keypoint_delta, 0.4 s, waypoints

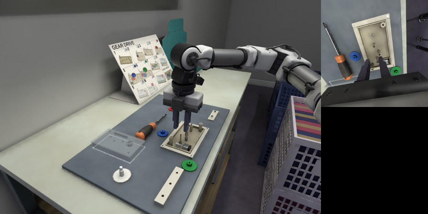R 65 344 519, -1 100 0, 87 0 -49, 24. Camera 418, 0 47 88, 100 0 0

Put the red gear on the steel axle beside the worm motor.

R489491643502500499502499500
